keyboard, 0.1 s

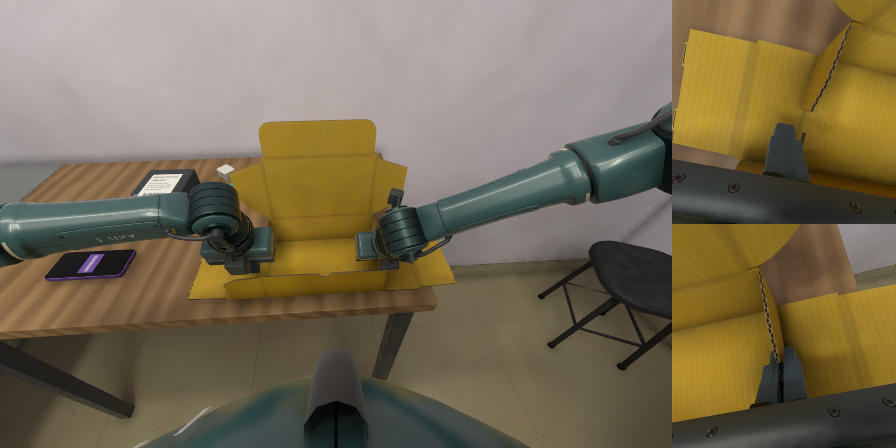R 88 455 380, -4 85 52, 100 0 8, 3. L -164 438 330, -1 96 28, 100 0 6, 0. Base. Head 0 44. Camera 477, 0 69 72, 100 0 0

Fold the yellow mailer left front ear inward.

R> x3 L> a19 s12
